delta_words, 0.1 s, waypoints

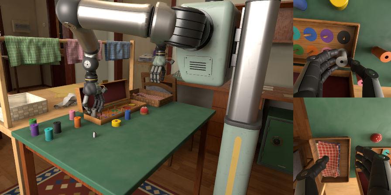R 88 218 1206, 0 100 -1, -52 -1 -85, 69, tips 0 -44 145, 23 43 146, 0 43 147, -23 43 146. L -257 338 936, 2 100 3, -59 4 -81, 25, tips 0 21 145, 23 -19 146, 0 -21 147, -23 -17 146. Base. Camera 389, 1 27 96, 100 -4 0

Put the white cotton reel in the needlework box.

R right 0 ccw 1 open 1t500500500i500500500m500500500r500500500 L up 1 close 16t500498500i500500500m500503499r500500500 B500500500
